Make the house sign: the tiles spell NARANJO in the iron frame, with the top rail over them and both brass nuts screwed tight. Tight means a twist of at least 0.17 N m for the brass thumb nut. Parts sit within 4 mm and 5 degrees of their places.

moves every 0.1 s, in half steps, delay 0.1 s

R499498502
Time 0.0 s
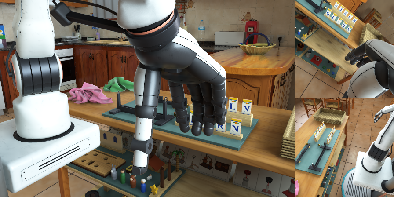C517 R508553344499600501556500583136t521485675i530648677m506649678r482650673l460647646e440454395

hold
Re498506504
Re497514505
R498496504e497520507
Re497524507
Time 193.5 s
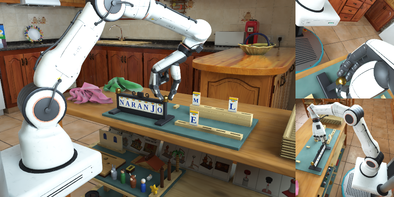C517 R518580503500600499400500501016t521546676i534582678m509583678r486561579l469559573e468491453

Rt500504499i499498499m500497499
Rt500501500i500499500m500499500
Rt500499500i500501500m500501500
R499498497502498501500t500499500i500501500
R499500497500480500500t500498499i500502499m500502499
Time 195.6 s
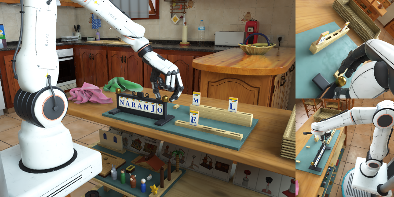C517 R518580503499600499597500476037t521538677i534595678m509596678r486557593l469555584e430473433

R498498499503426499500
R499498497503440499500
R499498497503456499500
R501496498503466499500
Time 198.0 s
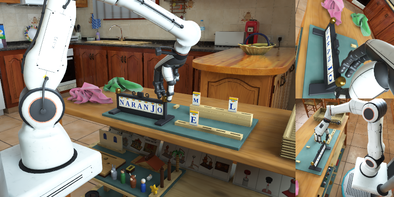C517 R518579503502600501449500586037t521538677i534595678m509596678r486557593l469555584e448477435

R500502500496398505500
R500502500496436505500
R500502500496476505500
hold
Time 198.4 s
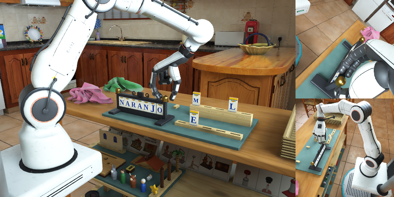C517 R518580503501600502409500542037t521538677i534595678m509596678r486557593l469555584e462485445

hold
hold
hold
hold
R497498496
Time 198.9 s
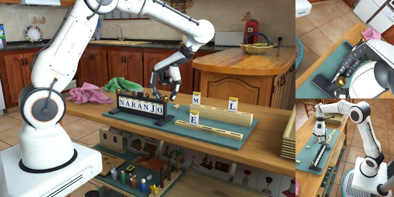C517 R518580503500600500409500542037t521538677i534595678m509596678r486557593l469555584e464486446

hold
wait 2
Rt500505500i500495500m500496500
hold
Rt500505500i500495500m500495500
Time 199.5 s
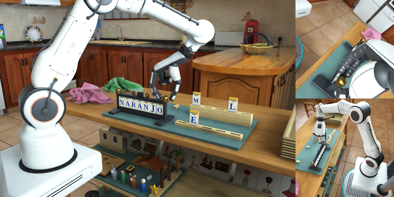C517 R518580503500600500409500542035t522539677i534594678m509595678r486557593l469555584e464486446

Rt500504500i500495500m500496500
Rt500504500i500495500m500496500
Rt500504500i500495500m500495500
Rt500499500i500495500m500495500
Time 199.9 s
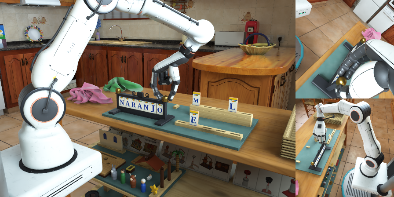C517 R518580503500600500409500542022t522545677i534587678m509589678r486557593l469555584e464486446

Ri500495500m500495500
Ri499495500m500501500
Rt500510498i499496499m500497499r500500499
Rt501520494i498492496m500492496r500500496l501501497
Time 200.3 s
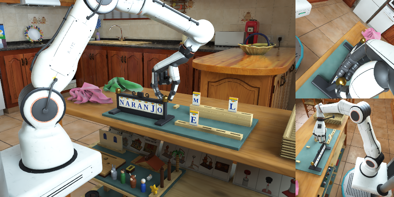C517 R518580503500600500409500542019t522543677i534582679m509585678r486557593l469555584e464486446

Rt502522494i498491496m499490496l501501496
R498500499500520500500t502518494m499492496r500500496
R498498499500562500500t501518495m499491497r500500496l501501496
R498498499501594498500t502519494i498490496m500491496r500500496
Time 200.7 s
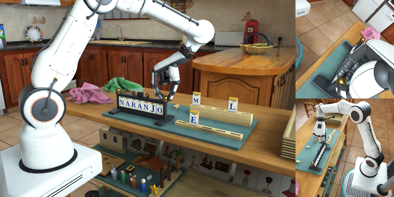C517 R518580503500600500412500547015t522547676i534582678m508584677r486557589l470556580e463485445

R499498497501608498500t502522493i498489496m500490496r500501496l501501497
R499498497504608497500t502525492i497487496m500488495r500501496l500501497
R499498497504602497500t502526491i497487495r500501496l500501497
R499498497502592496500r499501496l500501497
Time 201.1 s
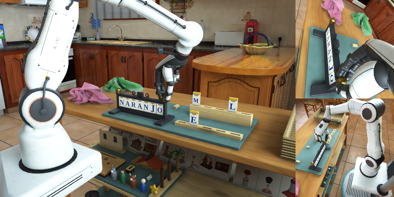C517 R518580503499600499476501597014t522547676i534582678m509584677r486558583l470558575e442475432

R499498497502578496500r499501497
R499498497503564495500r499502498l500501498
R500498496502556496500
R500500496499552497500
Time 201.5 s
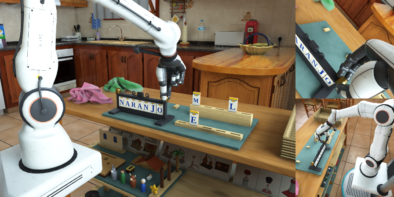C517 R518580503498600500527501596014t522548676i534582678m509584677r486559580l469559573e431472427

R500500496499546497500
R500500496499538497500
R500500496499532497500
R500500496499532497500
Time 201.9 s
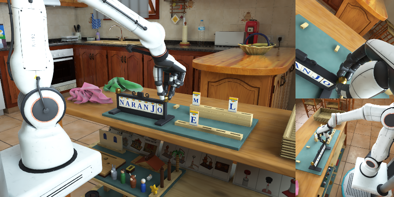C517 R518580503499600500558500581014t522548676i534582678m509585678r486560580l469559572e423472423

R500500496498532499500m499487494r500502499
R500500496498532499500
R500500496498532499500
R500500496498532499500
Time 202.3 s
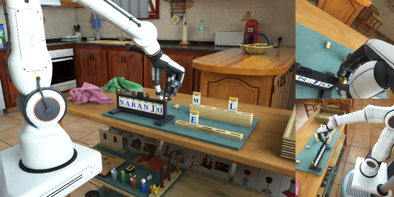C517 R518580503499600501578500562014t522548676i534582678m509585678r486561579l469559572e420472421

R500500496498532499500
R500500496498534499500
R500500496498534499500
R501500494497534501500
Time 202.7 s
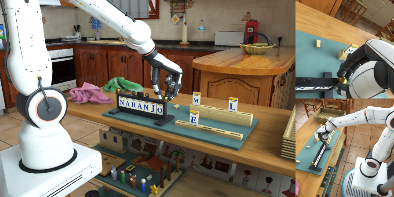C517 R518580503500600501590500544014t522548676i534582678m509584677r486561579l469559572e420472421

R501500494497534501500
R501500494497542501500
R501500494498560499500
R501500494498574499500
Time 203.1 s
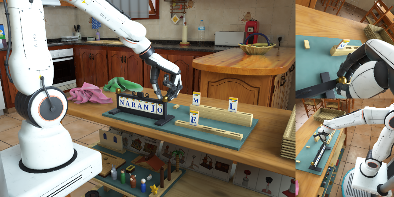C517 R518580504499600501598500518014t522548676i534582678m509584677r486561579l469559572e422472423

R501500494497584501500
R501500494496594503500
R501500494496602503500
R501500494496606503500
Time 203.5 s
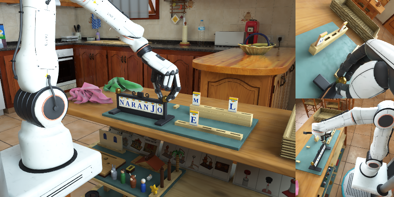C517 R518580504501600502590500456014t523548676i534582678m509584677r486561579l469559572e431473435

R499500493498610504500
R499500493498612504500
R498500495498612504500
R498500495498612504500
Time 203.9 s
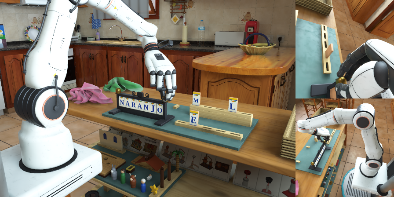C517 R518580503501600501530501405014t522547676i534581677m509584677r486561579l469559572e444480453

R498500495500612504500
R497500496502614505500i497489496
R496500498503612504500
R495498497503606504500t509526491i498491497m499486494
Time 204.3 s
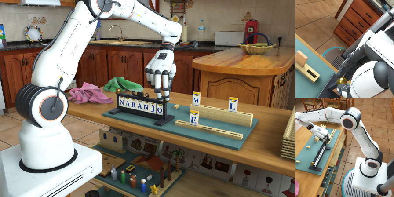C517 R519580503501600500449501414014t517547676i534580677m509585677r486561579l469559572e460490462

R494498499503604504500
R495498502503602504500t514526492m498484493
R495498502504594502500
R495496502505558503500t518525492m499483492
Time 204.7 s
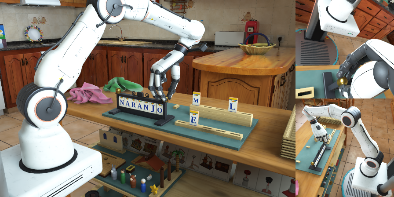C517 R518580502501600498403500474012t511549675i534577677m509586678r486561579l469559572e468493457

R496496503506522501500
R496496505504506500500t522525492m499482492
hold
Rt514519494i498496498m499486494
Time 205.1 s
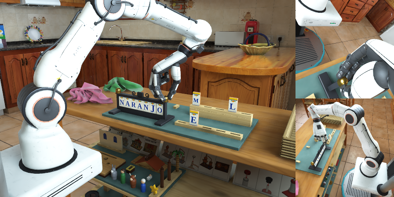C517 R518580502500600499400500499011t510550675i534576676m509586678r486561579l469559572e467491453

Rt506506499i499498499m500495498
R496498505t500499500i500501500m501500500
Rt500499500m501501500
Rt501498500i500502500m500502500
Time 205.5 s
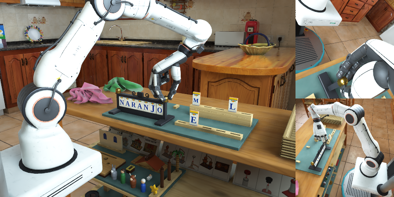C517 R518580502500600499400500500015t509548675i535578677m509588678r486561579l469559572e467490453

Rt501498500i500502500m500502500
Rt502495500i500507500m500505500r500499502l500499502
Rt507489501i500512500m500510500
Rt508491501i498516500m500507499r500497508l501497507
